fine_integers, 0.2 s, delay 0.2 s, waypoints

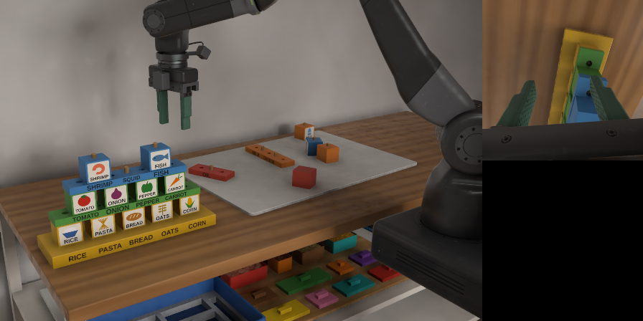R 547 370 221, 0 0 -100, -96 -27 0, 60. Base. Camera -518 902 541, 79 -52 -33, -55 -83 1
54698,36972,22095,-25000,19012,64,6015,0,0,0

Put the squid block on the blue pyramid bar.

59071,20392,18325,-27320,15555,64,6015,-27,-45,-1
